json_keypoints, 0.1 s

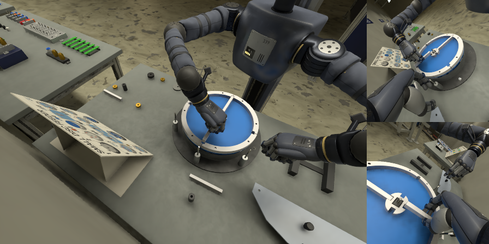R 498 133 128, 0 0 -100, -35 94 0, 7, tips 15 35 124, 23 56 125, 6 56 125, -10 43 56, -22 42 51. L 441 350 172, 0 0 -100, -26 97 0, 32, tips 15 -23 124, 24 -70 125, 6 -70 125, -10 -40 66, -22 -40 59. Base. Camera 812 346 641, -38 -47 -80, -79 61 1
{"right": {"points": [498.5, 132.9, 248.3, 502.7, 120.3, 128.3, 493.5, 145.3, 128.3], "thumb": [14.6, 34.7, 123.8], "index": [23.3, 56.3, 125.3], "middle": [5.9, 56.3, 125.3], "ring": [-9.9, 42.8, 56.1], "little": [-22.1, 42.4, 50.9]}, "left": {"points": [440.8, 350.7, 292.5, 433.9, 375.4, 172.5, 447.2, 325.5, 172.5], "thumb": [14.8, -23.3, 124.0], "index": [24.0, -69.8, 125.0], "middle": [6.3, -70.1, 125.1], "ring": [-9.8, -40.4, 66.2], "little": [-21.7, -39.5, 59.3]}, "base": [0.0, 0.0, 0.000]}

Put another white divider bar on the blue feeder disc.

{"right": {"points": [499.2, 131.9, 248.1, 501.2, 122.7, 128.1, 494.5, 141.5, 128.2], "thumb": [15.9, 53.8, 116.8], "index": [21.4, 45.8, 121.3], "middle": [5.3, 45.7, 120.3], "ring": [-10.0, 43.2, 56.1], "little": [-21.7, 42.4, 50.7]}, "left": {"points": [440.8, 350.6, 292.6, 433.9, 375.3, 172.6, 447.2, 325.3, 172.6], "thumb": [15.0, -23.9, 124.0], "index": [23.9, -69.2, 125.0], "middle": [6.2, -69.5, 124.5], "ring": [-9.8, -40.4, 66.3], "little": [-21.5, -39.5, 59.3]}}
